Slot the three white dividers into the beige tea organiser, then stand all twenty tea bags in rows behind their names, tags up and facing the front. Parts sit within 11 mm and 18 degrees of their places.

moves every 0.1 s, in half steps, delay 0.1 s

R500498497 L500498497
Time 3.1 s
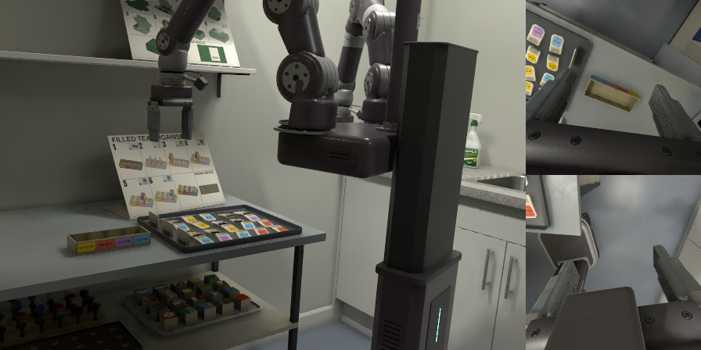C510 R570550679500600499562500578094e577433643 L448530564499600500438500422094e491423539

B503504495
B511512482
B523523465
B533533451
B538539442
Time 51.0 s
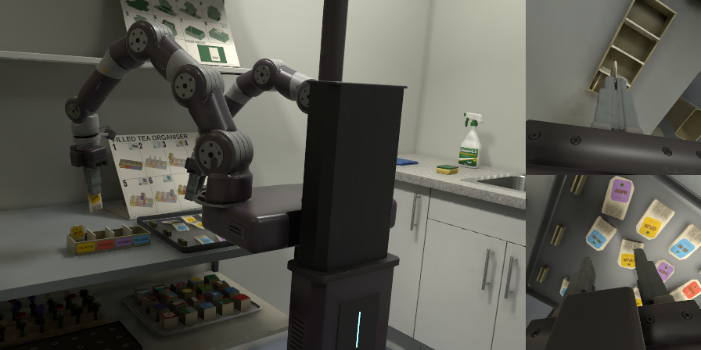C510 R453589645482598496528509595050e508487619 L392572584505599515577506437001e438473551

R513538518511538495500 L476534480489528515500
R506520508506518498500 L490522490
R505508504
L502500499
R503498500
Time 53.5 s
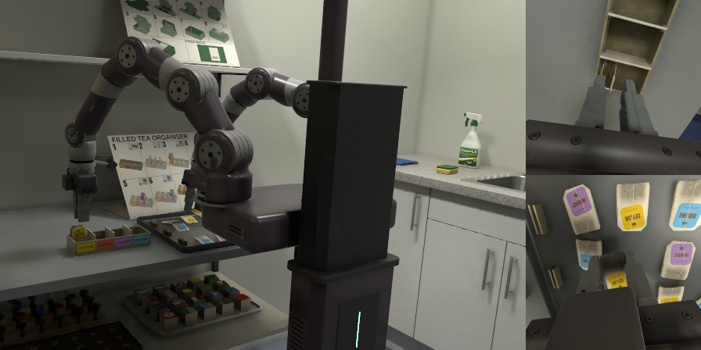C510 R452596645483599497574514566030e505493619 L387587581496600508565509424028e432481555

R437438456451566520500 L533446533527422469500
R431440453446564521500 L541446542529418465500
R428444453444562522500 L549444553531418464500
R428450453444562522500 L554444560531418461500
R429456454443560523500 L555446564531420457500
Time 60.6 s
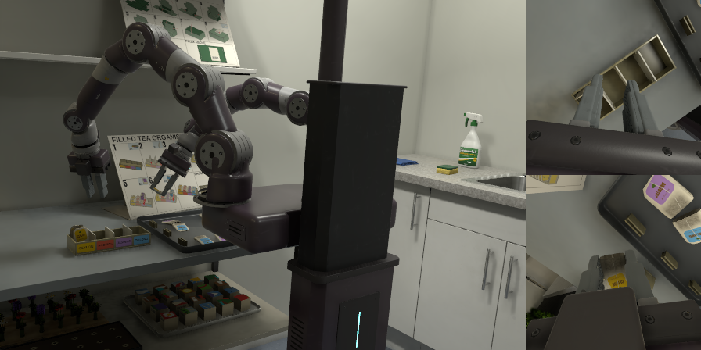C510 R422582640451583472587547487030e501500624 L395572592508592539600495493027e438473548

R431474443451538527500 L530464581538428454500
R440484452456534524500 L526476579536434453500
R460494467470522516500 L523494574526456464500
R479500480486508508500 L521508566517480479500
R493500493495502503500 L514510541508494490500
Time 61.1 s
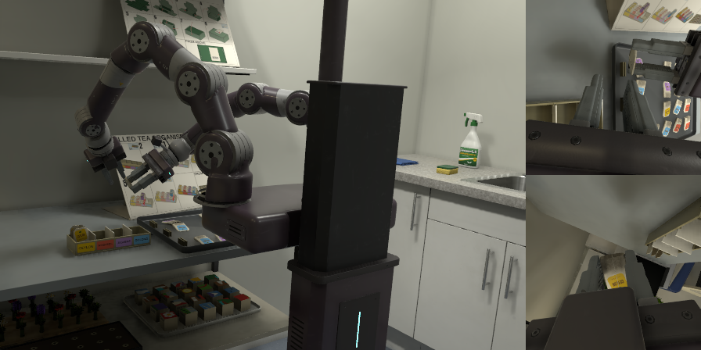C510 R406577627426557464566549443030e499504620 L402566612509573568579453540027e440473551

hold
hold
hold
hold
L502500510503502500500
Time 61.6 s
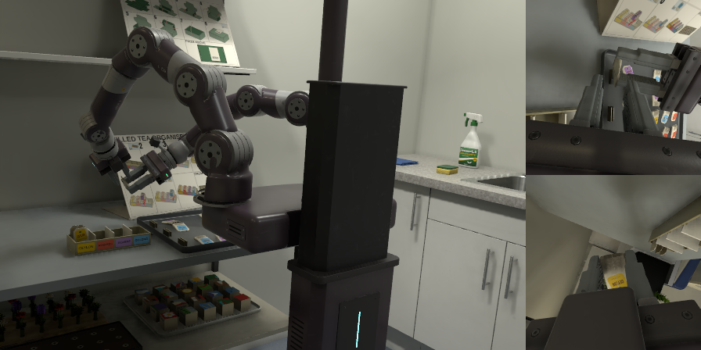C510 R404577626425556464565549441030e498505620 L403567617511570570576449540027e439476553

L500502522504502502500
L502506523504500502500
L501506519504500502472
L502504510
hold
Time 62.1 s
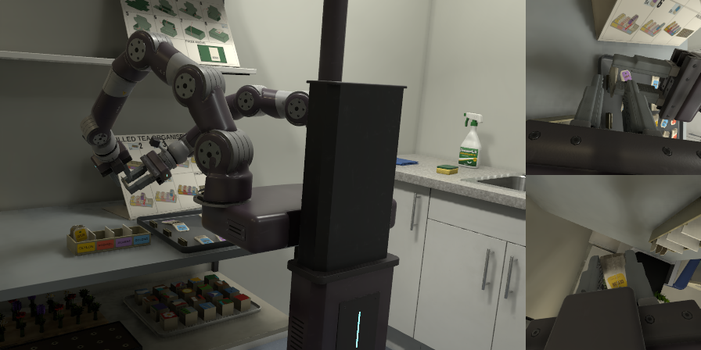C510 R404577627425556464565549441030e498505620 L403568621511569572576448538027e438478556

hold
R502494496498498501518
L504500502
hold
R503498500500500500500
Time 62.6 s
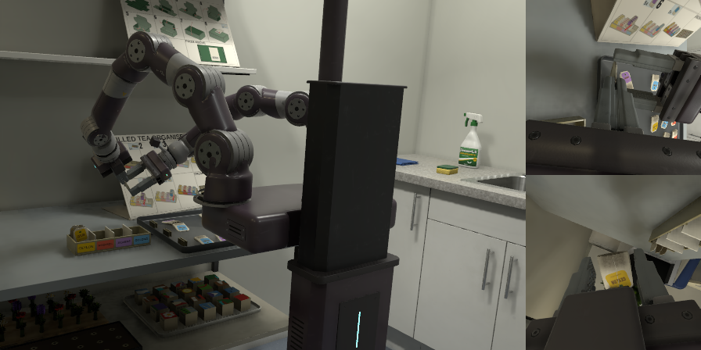C510 R404577626425555464565549441050e498505620 L403569622511568572577448538001e437478556

R506498501 L502496496
R519490506504500499500 L501488484498502504500
R539484514509496496500 L498480470494508509500
R568486521527484486500 L494478450486528522500
R596494526545470473500 L491484435479550537500
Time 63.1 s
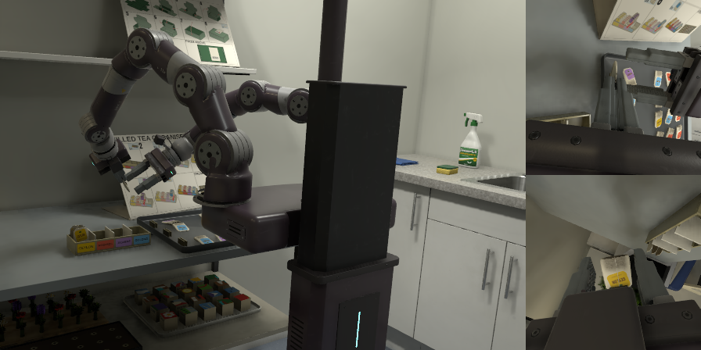C510 R409575628427559465567550445050e500502620 L402567617510571570581453536001e438476554

R617506528558458464500 L487494426470566545500
R632518532563452461500 L483502419467572547500
R643526534559448462500 L480510416466576546500
R649530532554448462500 L480514412467578543500
R649536532551448464500 L479518414465578541500
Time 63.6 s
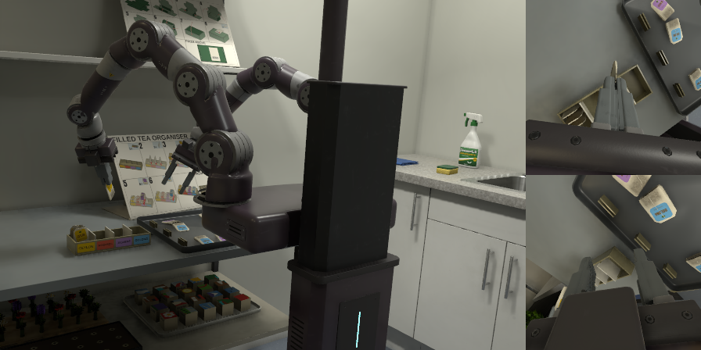C510 R441579636461590480592540501050e509485618 L397567597512590542599493485001e440472550

R647542532549446468500 L479522417466580538500
R639552532544442472500 L479528422465580534500
R628560530540440474500 L481536431466576531500
R598560524531450481500 L485542447474556523500
R562552515520466486500 L489544464483532514500
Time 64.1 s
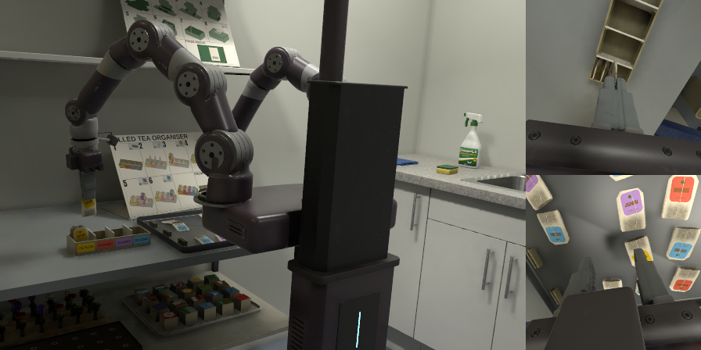C510 R473590642486599503585510552050e517478615 L392574579501599513570508429001e439472549

R530532508510484493500 L495528479491514509500
hold
hold
R504498499
L503498500
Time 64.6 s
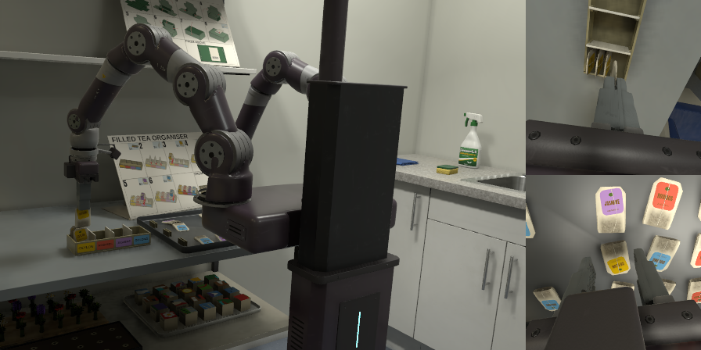C510 R481597644491599510576501565050e517481617 L390580574496600506558507419001e438474550

hold
R502504499500498500500 L502504499
R503516498 L502516499
R505532497502498499500 L502534499
R504546499 L502552499501500502500
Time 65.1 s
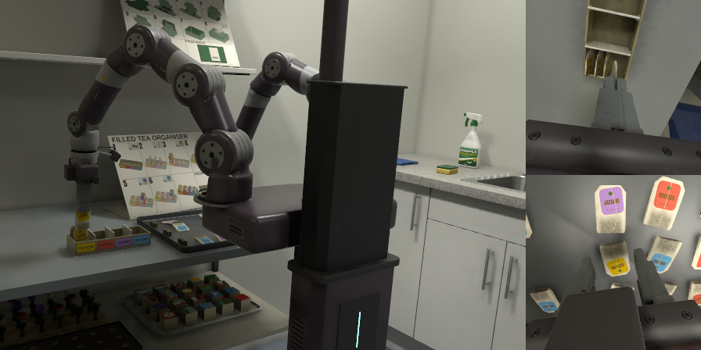C510 R482600644491599510575500566050e516482617 L390582574496600506559507419001e437475550

R501548502 L502558499
R501540502 L502554499
R501522502 L502540499
R503508500 L503522498
R502500499500498500478 L504506499501500502510
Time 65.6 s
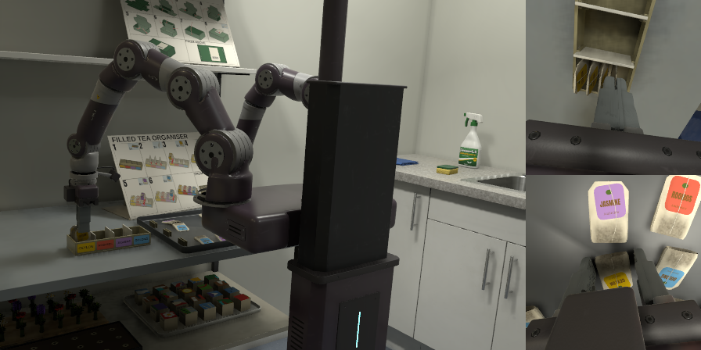C510 R482609644491599510575500566050e512489620 L389596574496600506559508419001e431483553

L504500499500500500507
hold
hold
R503490500500502500500 L500496500
R502476499 L502494499
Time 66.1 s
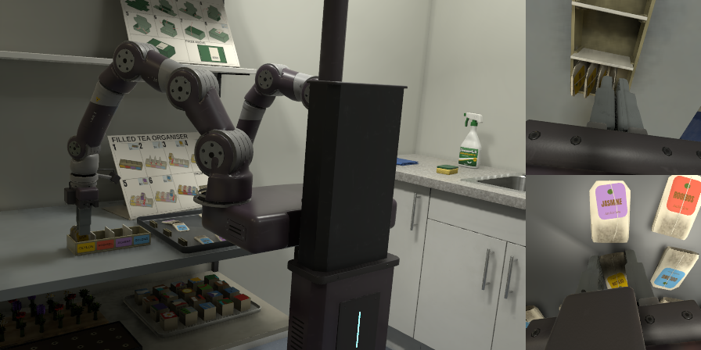C510 R481609644492599510575500567030e512490620 L390597574496600506559508419006e431484553

R491456494494512502500 L503480500500498500500
R478440486485526503500 L506458501502494499500
R461430476473540504500 L512442506505480494500
R443432464464552508500 L522436514513458484500
R427438456458560513500 L533440526519438475521
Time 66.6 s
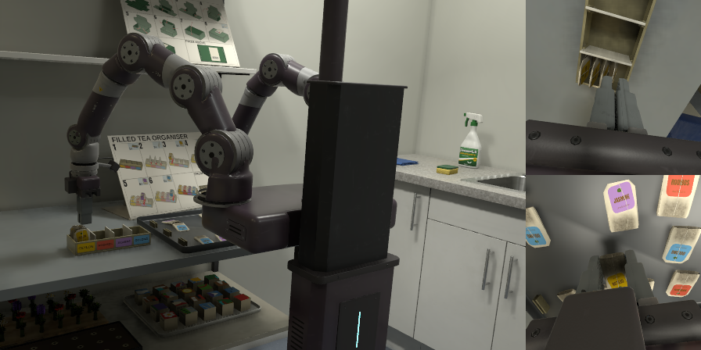C510 R475596641490600500587509548030e514483618 L391588575498600508567508426006e434479552

R416444454453560516500 L544448538523426470500
R411450453451558520500 L556452549524420464500
R411454453450558523500 L566452559524418461500
R416462456451558524500 L573452566523418457500
R419468461452556526500 L579454571524420454500
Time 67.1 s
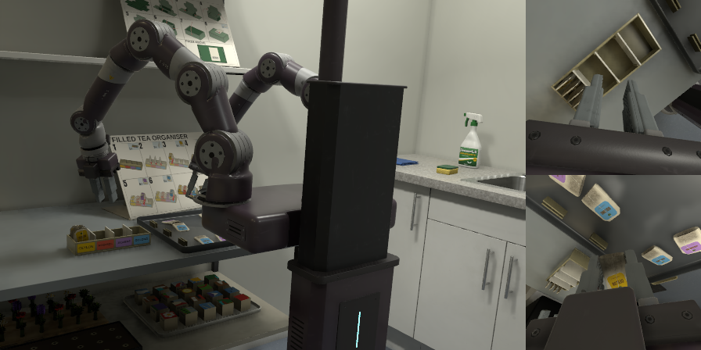C510 R453583629467590472595531489030e513482618 L404575587514594532598491485027e440472548

R426474464451554527500 L579458574523422450500
R431480468451552527500 L576466577523426445500
R443490474457542523500 L569480574519438450500
R457498481470528516500 L562498571515456458500
R474502487482516510500 L550508558509476471500
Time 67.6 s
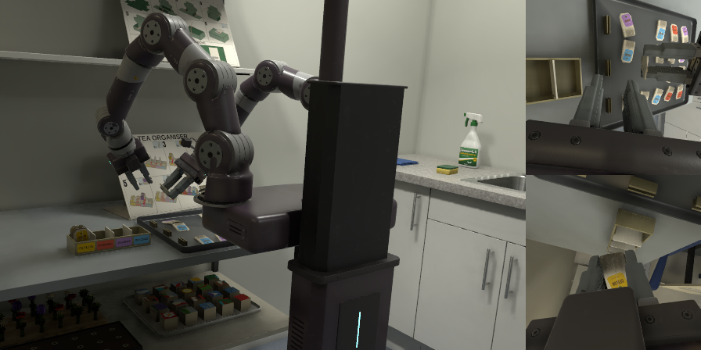C510 R436579622438569462574534441030e511487618 L422567603522579557580452536027e447468549

L532510536505492487500
L517504517504500495500
L509502506
R502498499
hold
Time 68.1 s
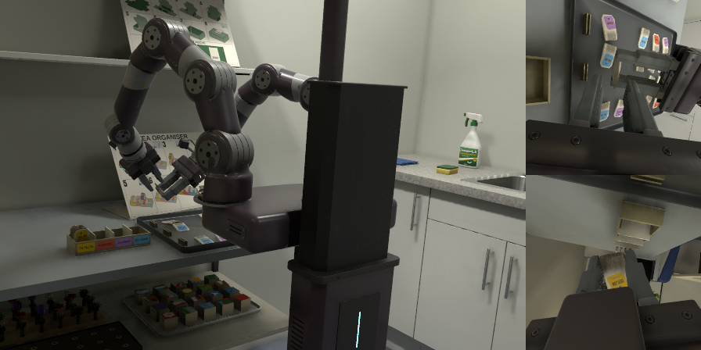C510 R432579620433563462568532434030e509490618 L429569612527574562569440541027e447470553

hold
L503502508502500503500
L504506517503500505500
L507508520
L507510517502498503472
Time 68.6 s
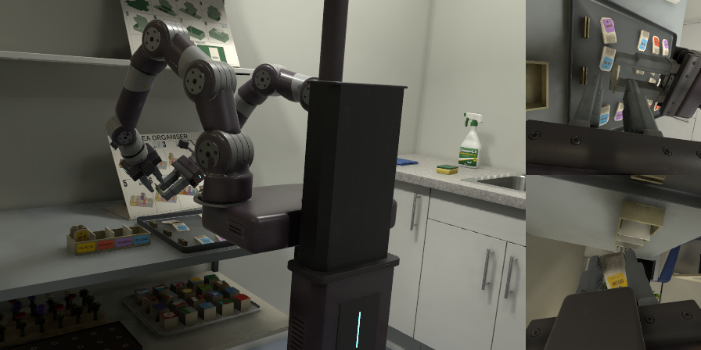C510 R432580620433563462568532434030e509490618 L429570614526573563570441540027e447471554

L504506509
hold
hold
R500496497498500501518
hold
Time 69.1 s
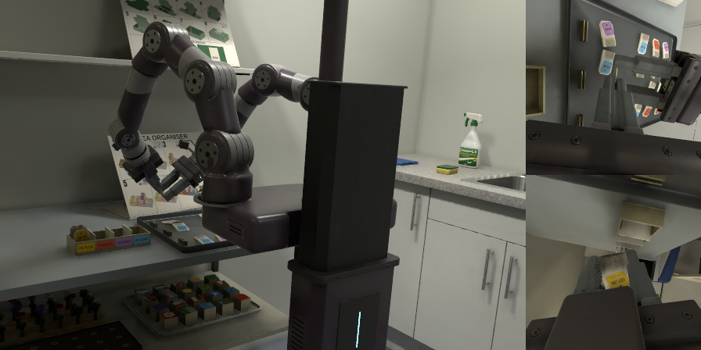C510 R432580620433563462568532434035e509490618 L430571616524573564570441540001e447472556

R502496499500500500500
hold
R506496501 L502496496
R519488509502500499500 L497486485500502503500
R537480521505496497500 L487476470499510508500
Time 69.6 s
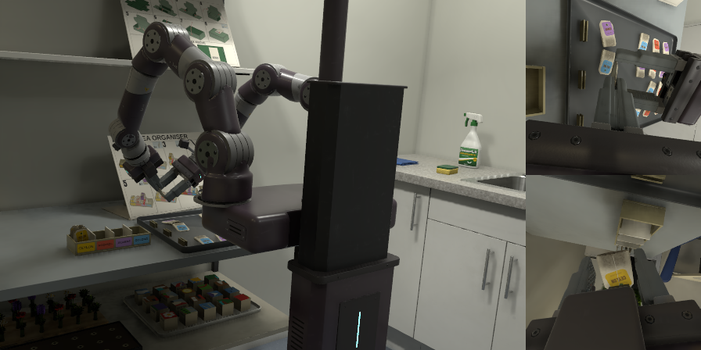C510 R433579621433563462568532434050e510490618 L430571616524573564570441540001e447472556

R563482541518482490500 L474476452496530525500
R584490561529468482500 L463484440490552541500
R596504574533462474500 L450492432486566549500
R601514581533462474500 L441500426482574551500
R599524582532462473500 L434506419480578551500
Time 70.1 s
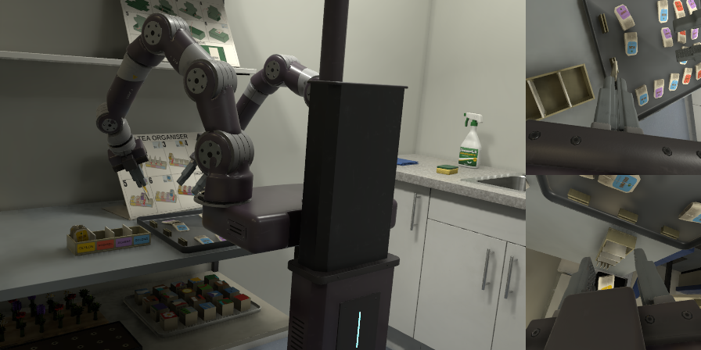C510 R452577634450578463584533457050e517483622 L420567602523584550594468510001e448468550

R599532582529462472500 L432510416477578550500
R599538582531460471500 L430514417476578549500
R598544580531456471500 L431518419475580544500
R592550575533448470500 L436524425473580541500
R582556565531444471500 L441532434473576538500
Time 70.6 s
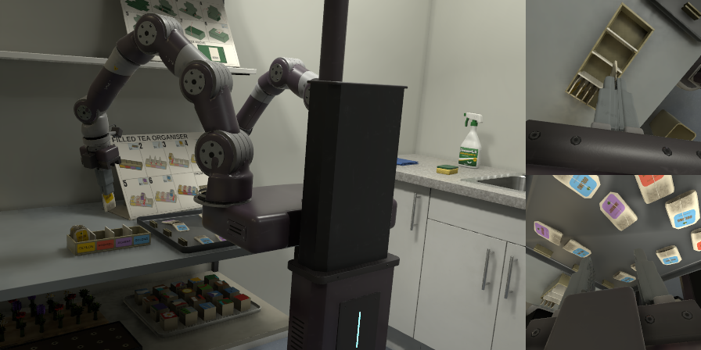C510 R477586655483595473598517498050e521485630 L401571581508597521584505446001e444469548

R561554545524454476500 L454540449478556528500
R538546527517470483500 L466542462485532518500
R520528511510484490500 L482530478491514509500
R510510503
hold
